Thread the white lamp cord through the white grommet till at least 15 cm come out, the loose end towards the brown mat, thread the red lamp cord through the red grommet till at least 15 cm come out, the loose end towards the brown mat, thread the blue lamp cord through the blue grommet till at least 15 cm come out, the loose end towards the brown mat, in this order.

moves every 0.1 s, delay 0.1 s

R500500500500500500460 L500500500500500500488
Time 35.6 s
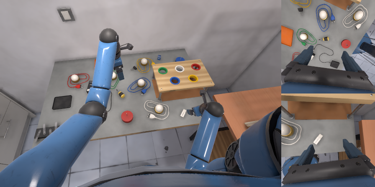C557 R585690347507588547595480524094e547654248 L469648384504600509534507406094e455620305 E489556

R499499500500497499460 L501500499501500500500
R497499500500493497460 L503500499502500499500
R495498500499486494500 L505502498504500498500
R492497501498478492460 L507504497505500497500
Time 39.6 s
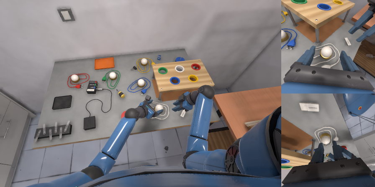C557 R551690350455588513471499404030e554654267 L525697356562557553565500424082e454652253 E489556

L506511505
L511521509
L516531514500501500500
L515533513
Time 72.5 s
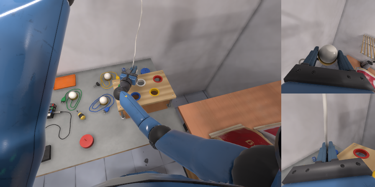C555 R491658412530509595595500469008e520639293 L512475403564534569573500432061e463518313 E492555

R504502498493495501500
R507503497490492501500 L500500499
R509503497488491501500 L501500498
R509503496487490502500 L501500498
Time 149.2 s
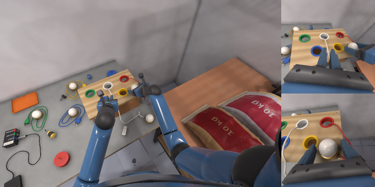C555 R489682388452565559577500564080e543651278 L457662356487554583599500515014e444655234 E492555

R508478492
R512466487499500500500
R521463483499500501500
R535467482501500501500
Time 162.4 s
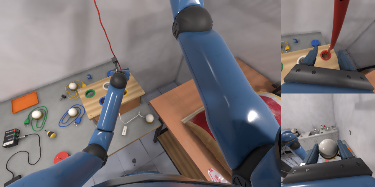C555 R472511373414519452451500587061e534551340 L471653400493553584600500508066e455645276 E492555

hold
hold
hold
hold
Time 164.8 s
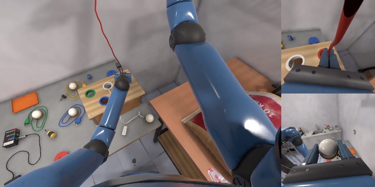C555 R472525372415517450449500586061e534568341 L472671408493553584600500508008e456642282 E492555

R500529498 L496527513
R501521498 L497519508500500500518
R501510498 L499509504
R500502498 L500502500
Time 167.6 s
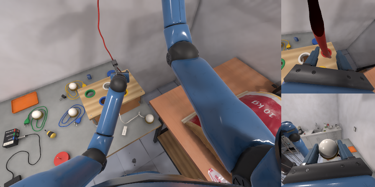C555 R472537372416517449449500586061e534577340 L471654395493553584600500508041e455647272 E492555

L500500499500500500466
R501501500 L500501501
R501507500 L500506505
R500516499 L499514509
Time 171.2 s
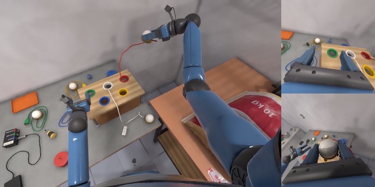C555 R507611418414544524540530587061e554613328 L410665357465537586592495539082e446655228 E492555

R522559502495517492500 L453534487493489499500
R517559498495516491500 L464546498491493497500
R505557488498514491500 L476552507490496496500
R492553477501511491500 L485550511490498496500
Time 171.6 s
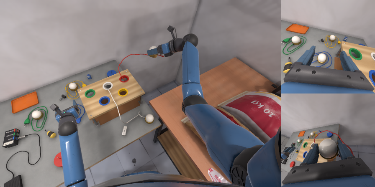C555 R516637420429557541565529571061e554626319 L391679351454546576585497553082e447655232 E492555

R483547468502508491500 L490538509492500497500
R476540463503506491500 L494524505495500498500
R470534461504503492500 L497511501
R466529461505501492500 L500503499499500500500
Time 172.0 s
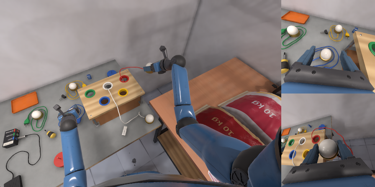C555 R509661405445565553578516561061e547644294 L386697355456557570584500554082e443655241 E492555

R463522464505499493500
R463515469505498494500
R470509477504498496500
R480505485503498498500
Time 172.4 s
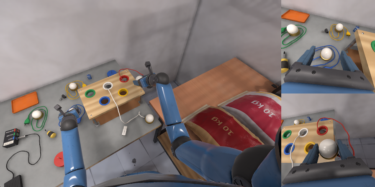C555 R493670391452566557578503562061e542650282 L386697355456557569584500554082e443655241 E492555

R491502492
hold
hold
R500498500500500499500
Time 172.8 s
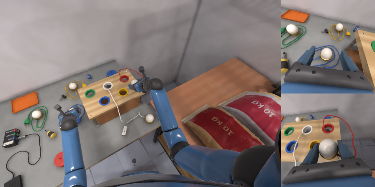C555 R489671388452566558577501564061e542650280 L386697355456557569584500554082e443655241 E492555

hold
R500499499
R500500499 L499501500500500500497
R500507500 L498506503
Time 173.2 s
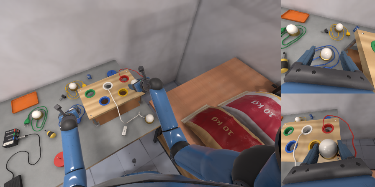C555 R489671388452566558577500563061e542650280 L386697355456557569584500554082e443655241 E492555

R499515500501500500500 L496514506
R498520500 L493525511
R497522501 L491534513500499499500
R497518501 L492531511
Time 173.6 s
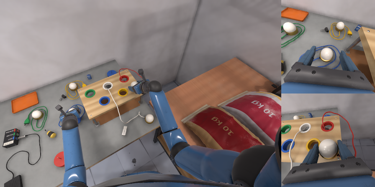C555 R488678389452566559577500563061e542650279 L383706359456557569584500554079e440654248 E492555

R498512500500500501519 L495524507
R500505499 L498517504
L499512501499500500460
L500506500499500500460
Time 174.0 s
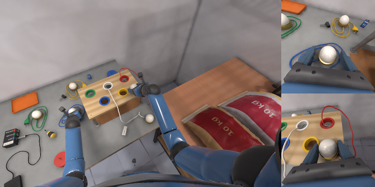C555 R488683389452565559577500563067e542650279 L382715362455557569584499555079e438653253 E492555

L500502500500500500460
R500501500
L500500500500500500460
L500500500500500500460
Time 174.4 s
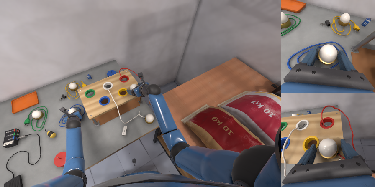C555 R488683389452565559577500563080e542650279 L381717363455557569584500555061e437653254 E492555

R500498499 L500500500500500500490
R502492497 L500500500500500500490
R505484494 L500500500500500500490
R508472489
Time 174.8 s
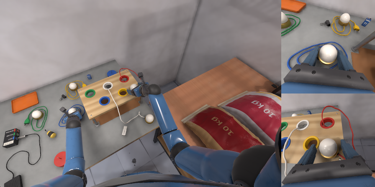C555 R488682388452565559577500564080e542650279 L381717363455557569584500555061e437653254 E492555

R508461484501499500500 L500499500
R501457474504498501500 L499491500
R492458465506496503500 L499481499
R479463461506494504500 L498466499
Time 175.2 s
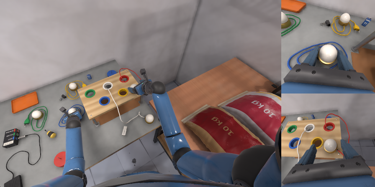C555 R490664378450562560576498565080e545653270 L381715362456558568584500555061e438653252 E492555

R467470462505492504470 L499455497501499500500
R457478465503490503500 L498448496501496501500
R451483468501488503500 L498448495501493501500
R449485470501488503500 L498448495501491501500
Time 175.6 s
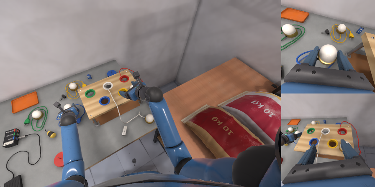C555 R475653363440556557567498574080e544654266 L380696361453557567582500558061e440654249 E492555

R450485471501488502500 L498447495501490501500
R453486471500489502500 L498447494501489501500
R458487473500490502500 L498447493502489501500
R469490480500492502500 L498448493502490502500
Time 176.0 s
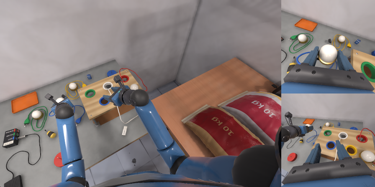C555 R456647352430554548556499583050e540653267 L380677359444557560573500568061e441654248 E492555

R480493487500495501500 L498451494501491502500
R491496494 L499462496501492501500
R498499498 L499474497501494500500
L500486499
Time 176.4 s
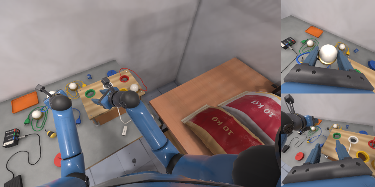C555 R446644346426553542549499587050e536652269 L379656356435555553563500578061e440653254 E492555

hold
L500498499500500501500
hold
hold
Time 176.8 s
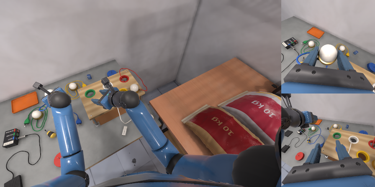C555 R446644346426553542549499587050e536652269 L379654356434555552562500579061e439653255 E492555

hold
hold
hold
hold
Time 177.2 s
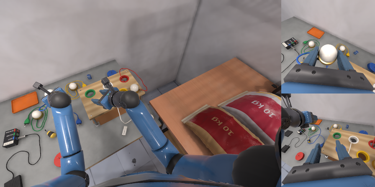C555 R446644346426553542549499587050e536652269 L379654356434555552562500579061e439653255 E492555

hold
hold
L500492499501500501500
L500484499501500502500
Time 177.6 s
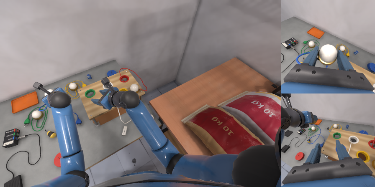C555 R446644346426553542549499587050e536652269 L379654356434555552562500579061e439653255 E492555

L499474499501499504500
L498464498502499505500
L497452497503499506500
L496443496504499507500
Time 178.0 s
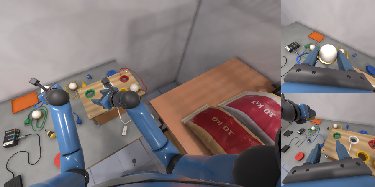C555 R446644346426553542549499587050e536652269 L378641355431550552561502579061e438652259 E492555

L496437496504498507500
L496436496504497507500
L496435496505497507500
L496435496505497506500
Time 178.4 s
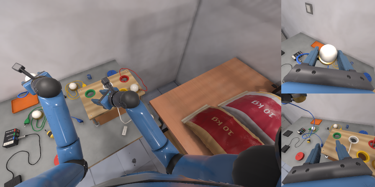C555 R446644346426553542549499587050e536652269 L376614354424539552558503581061e435648271 E492555

L496435496505497506500
L496435496505497505500
L498435497505496504500
L501435498506496504500
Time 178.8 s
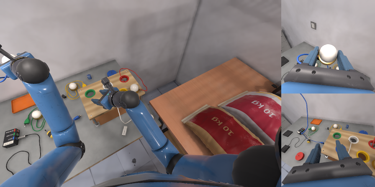C555 R446644346426553542549499587050e536652269 L374586352419530551554501584061e431638288 E492555

L505435501507496503500
L509436503508495502500
L513436504509494500500
L515437505508494499500
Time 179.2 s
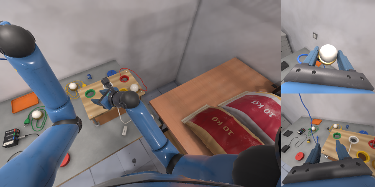C555 R446644346426553542549499587050e536652269 L377558353415522548548493588061e432620307 E492555

L516438506507494499500
L516439506506494498500
L517439505504494497500
L517439505502494497500
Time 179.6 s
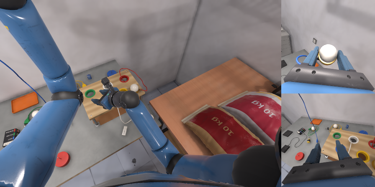C555 R446644346426553542549499587050e536652269 L383531355411521541539484591061e438595322 E492555

L516440505500493497500
L516442504498493497500
R499497499500499501500 L515449503496494498500
R496494499500499502500 L513455503495495499500
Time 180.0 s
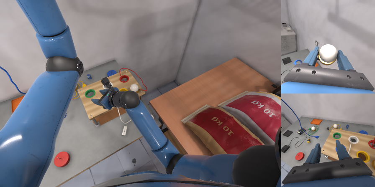C555 R446644346426553542549499587050e536652269 L390506358409527531527484595061e445567328 E492555

R493490499501499503500 L509463502494496499500
R489487498502498503500 L508469501494496499500
R486484497502498504500 L507472501494496499500
R485482498502498505500 L507473501493496499500
